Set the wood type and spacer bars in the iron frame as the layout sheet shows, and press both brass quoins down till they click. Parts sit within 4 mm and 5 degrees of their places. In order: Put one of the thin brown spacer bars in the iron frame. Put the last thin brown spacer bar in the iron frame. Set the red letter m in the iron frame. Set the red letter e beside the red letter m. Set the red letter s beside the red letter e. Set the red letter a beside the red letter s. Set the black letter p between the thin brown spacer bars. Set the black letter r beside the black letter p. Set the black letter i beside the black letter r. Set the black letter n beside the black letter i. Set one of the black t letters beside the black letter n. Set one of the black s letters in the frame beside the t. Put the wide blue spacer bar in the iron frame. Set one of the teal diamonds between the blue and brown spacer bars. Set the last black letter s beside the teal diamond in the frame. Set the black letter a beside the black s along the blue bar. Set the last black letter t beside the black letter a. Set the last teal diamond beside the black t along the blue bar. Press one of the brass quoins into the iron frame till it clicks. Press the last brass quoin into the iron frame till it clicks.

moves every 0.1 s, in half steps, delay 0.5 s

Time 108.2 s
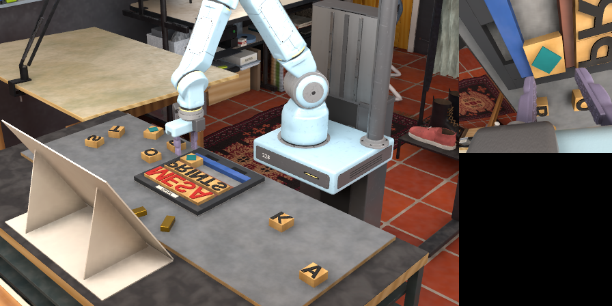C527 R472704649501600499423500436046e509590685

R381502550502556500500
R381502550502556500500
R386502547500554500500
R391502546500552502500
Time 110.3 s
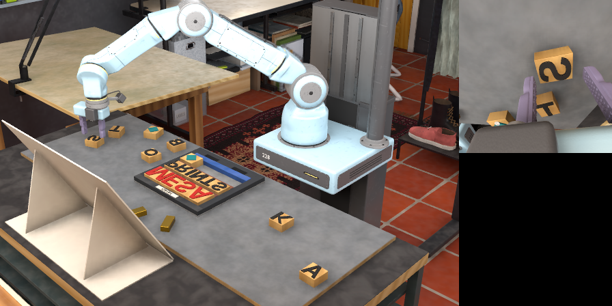C527 R402709676501600499410501543055e474621690

R500500500500500500490
R500490500500500500490
R500476500
R507460497500506500500
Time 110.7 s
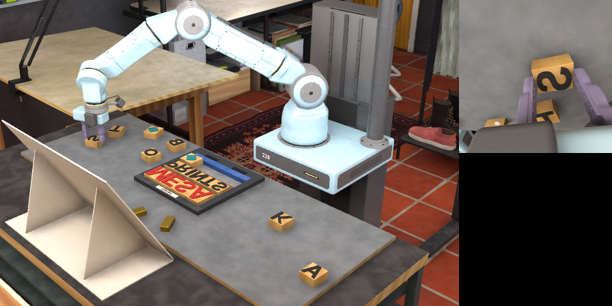C527 R402711676500600499410501543043e473623689

R517452490500514500500
R541458475500530500500
R572476455500552500500
R596488442500568500500
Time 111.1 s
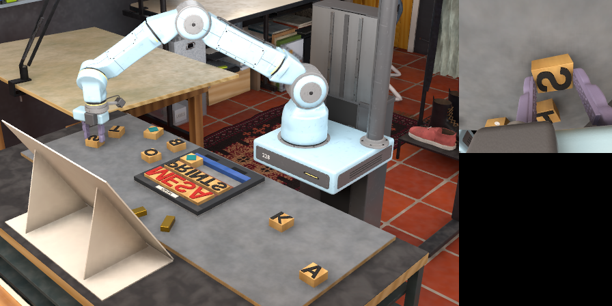C527 R402711676500600499410501543042e473623689

R603496438500576500500
R606500434500578500500
R608500435500578498500
R608500435500580498500
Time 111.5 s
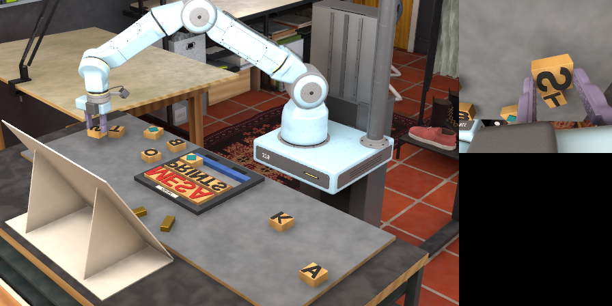C527 R408701672500600499419501558042e482612685

R608500435500580498500
R606500434500578498500
R608500435500578500500
R608502435500578500500
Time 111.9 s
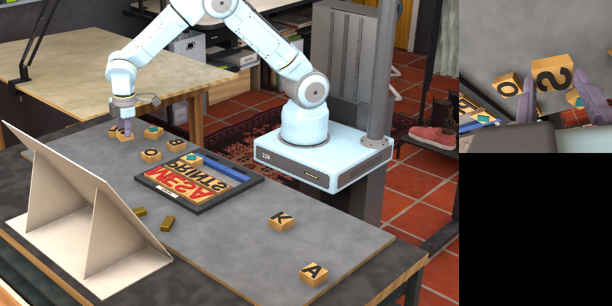C527 R431700658499600499463501593042e497601673

R601502437500574498500
R582508447500562498500
R555514466500542500500
R526514484500522500500
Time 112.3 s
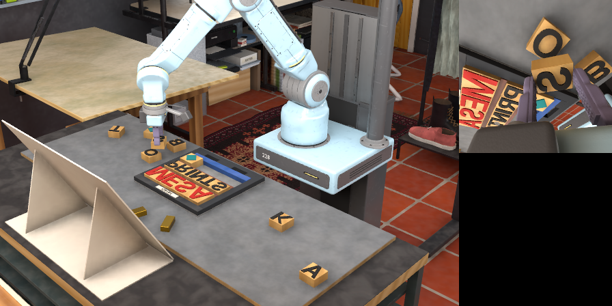C527 R451700646500600500515500599042e510596665

R510508494
hold
R500500500
hold
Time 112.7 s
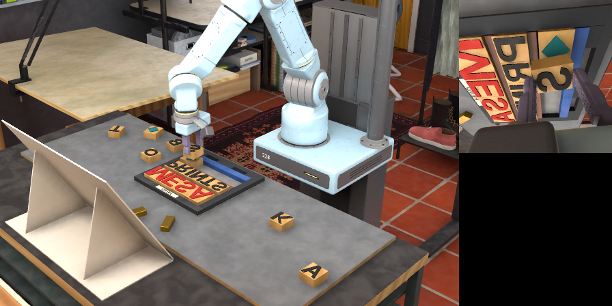C527 R474701632500600500567500574042e527593655

R500502500498500500500
R500508500499500498500
R500514500
R498516500
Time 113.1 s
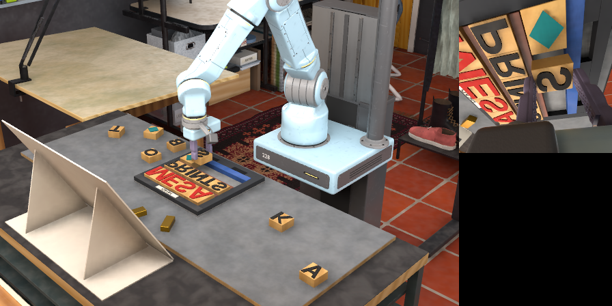C527 R477703631500600500572499570042e528593654

R500516500
R500518500
R500518502
R497514503
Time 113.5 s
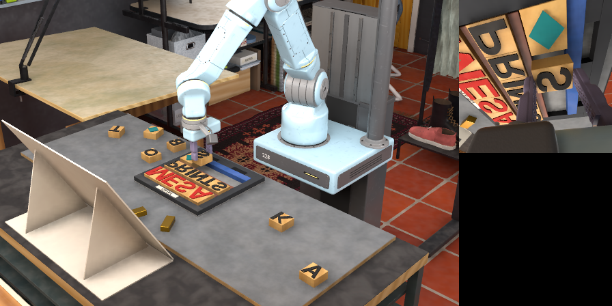C527 R477705631501600500572499570042e526594653

R497512503
R498510501
hold
hold
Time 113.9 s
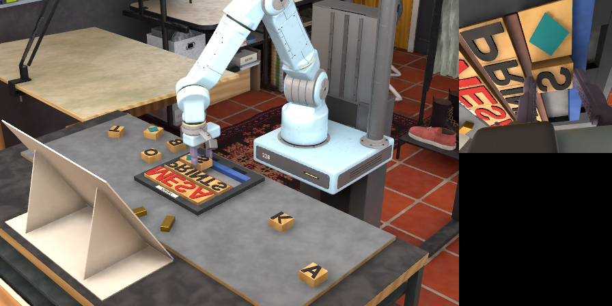C527 R477708631501600500572499570042e525595652

R500502502500500500510
R500502502500500500505
hold
hold
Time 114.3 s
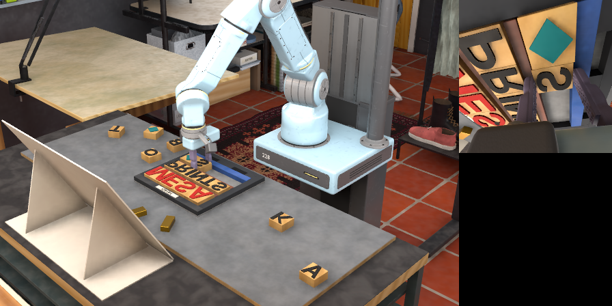C527 R476710631502600500572499570042e523596651

R500496498
R500486498
R498472500
R498464500
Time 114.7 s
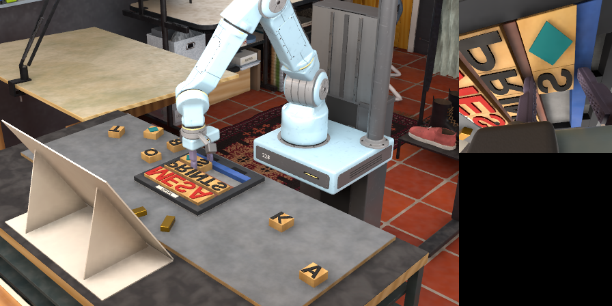C527 R476711632501600500572499570048e523596651

R500462500
R500474500
hold
hold
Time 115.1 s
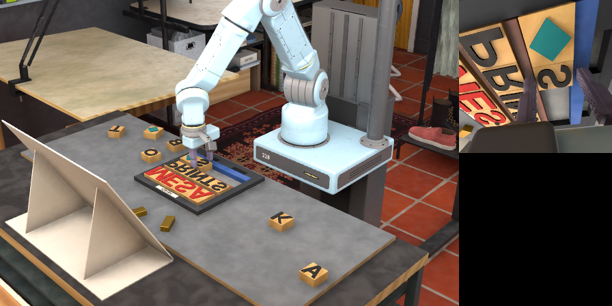C527 R476708631501600500572499570048e525595652

hold
B500502500
B500510500
B500524500
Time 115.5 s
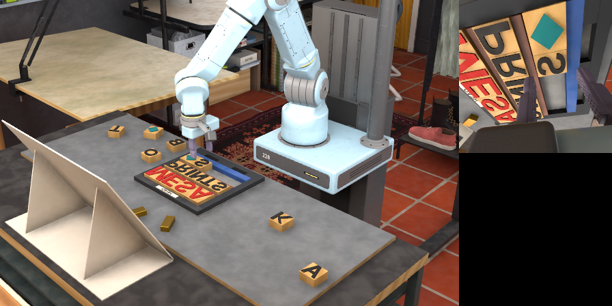C527 R476702631502600500572499570048e527593655

B500538500
B500547499
B501549499
B501542499
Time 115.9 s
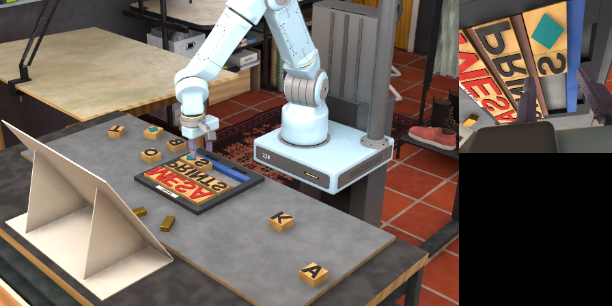C527 R476702631502600500572499570048e527593654

B499529500
B499513500
R500500502
hold
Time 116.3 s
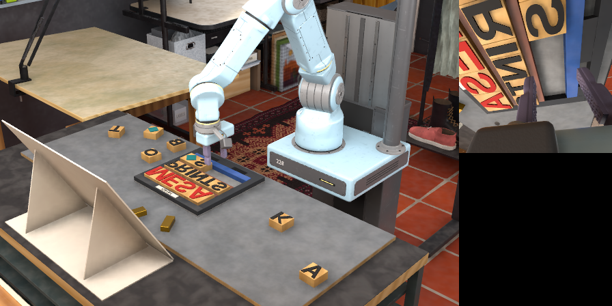C527 R490702617501600500572499570048e541593640

hold
hold
hold
hold
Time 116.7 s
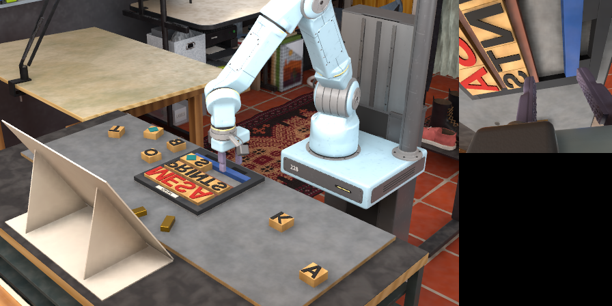C527 R496702611501600500572499570048e547593635

R508500483500500500507
R517500463
R530500433
R540502409
R545502393500502500500
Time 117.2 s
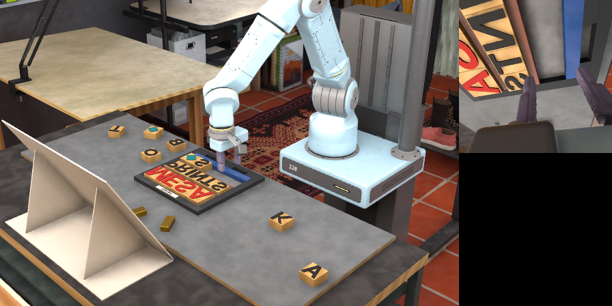C527 R495702612502600500572499570048e546593635

R548500388
R550500388
R550502388
R548502388500502502500
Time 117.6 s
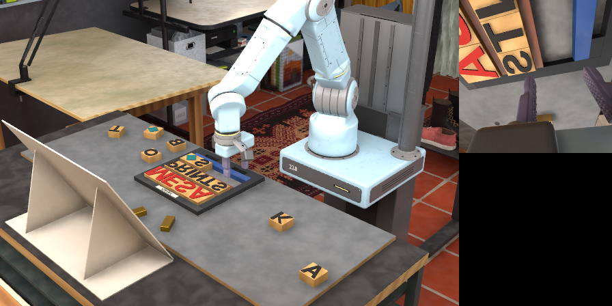C527 R500702601502600500572499570055e549594631

R548502388
R550500388
R548500388
R548502390
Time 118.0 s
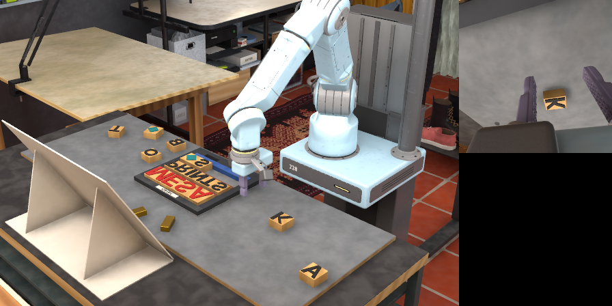C527 R511702577502600500573499569055e557599620

R548502388498502500500
R548502390
R547502392
R543504403500500502500
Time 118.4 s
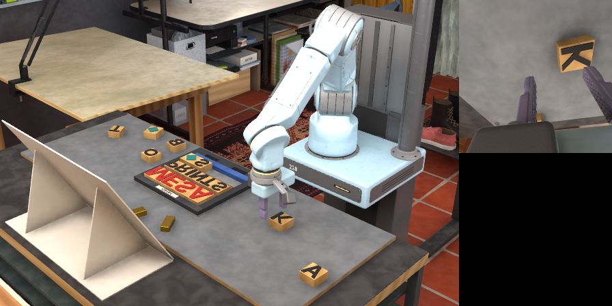C527 R523702549501600501573499568055e565611606

R535504418
R528504433
R519510451498502500500
R511510470
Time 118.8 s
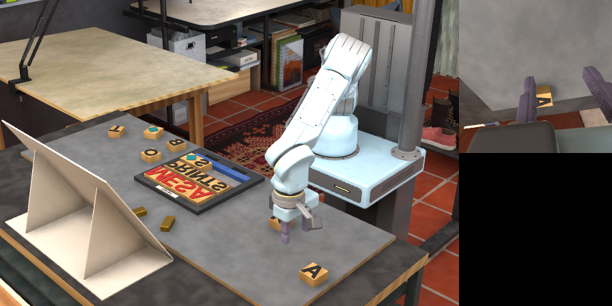C527 R534703525501600500574499567055e568627594

R505506487
R501502496
hold
hold
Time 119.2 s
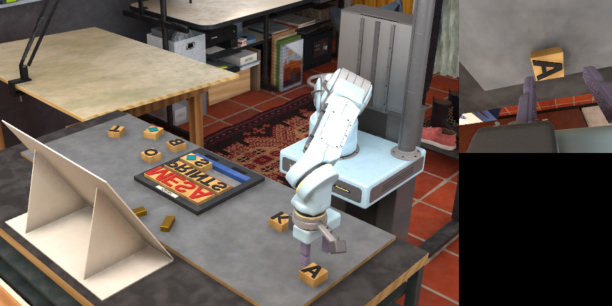C527 R541704510501600501575499567055e566643587

hold
hold
R498500501
hold
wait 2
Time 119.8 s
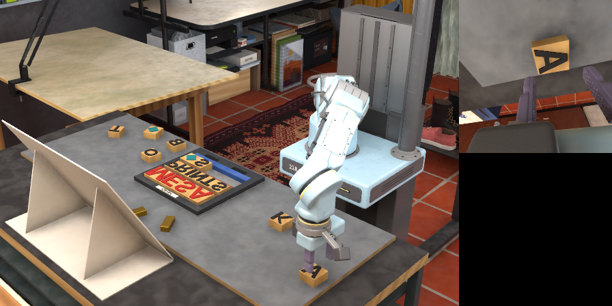C527 R541705508501600500575500567055e566646586

R496514507
R493526513502500500500
R493530511
R499526506500500500460
R501516502500500500460
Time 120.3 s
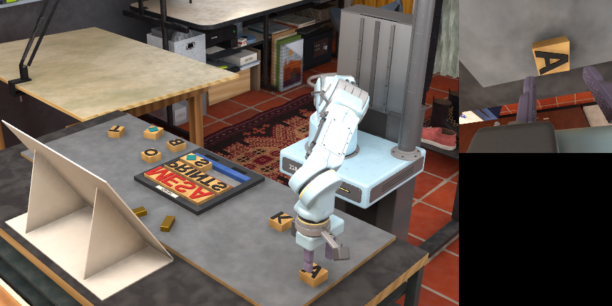C527 R541705509501600500575500567055e566646586

R500506502500500500460
R498500500500500500460
R498500500500500500490
R500500500500500500490
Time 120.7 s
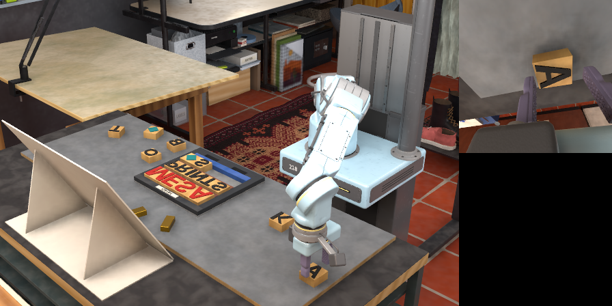C527 R540710511500600501575499567054e566645586

R500498500500500500490
R500484500
R500468502500498500500
R495454513500490500500
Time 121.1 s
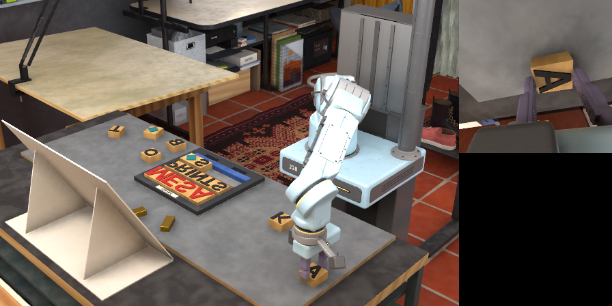C527 R540711511501600501575499567042e566645586

R487452530500478500500
R478466552500460500500
R471484573502446500500
R466494587502436500500
R461496600502426500500
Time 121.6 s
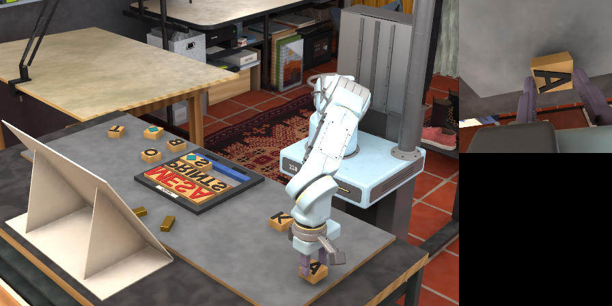C527 R540708511501600501574499567042e566643586

R454498610502416499500
R453498616502412499500
R453500616502412500500
R452500618502412500500
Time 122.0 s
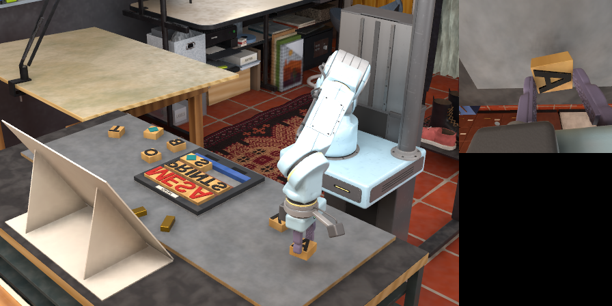C527 R534701524500600500547500588042e565623597

R453498616500412500500
R453498616500412500500
R455498617502412500500
R455500615502412500500
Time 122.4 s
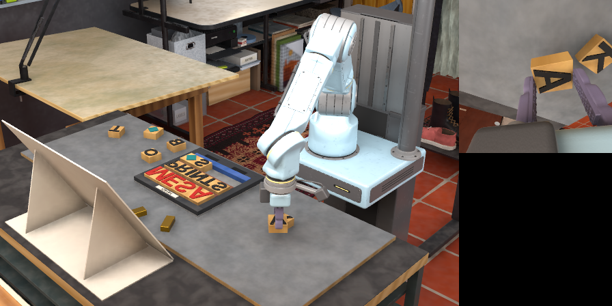C527 R525700548500600500485500599042e556606612

R453500614500412498500
R453500614500414498500
R456500613502416500500
R458498609502418500500
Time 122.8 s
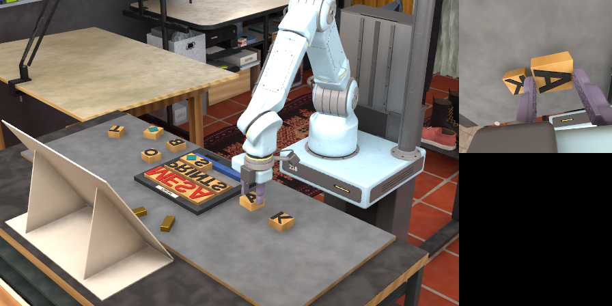C527 R515700571500600500432500574042e548598625

R457498605500420500500
R458502603500422498500
R461504600500424498500
R470510577500442500500
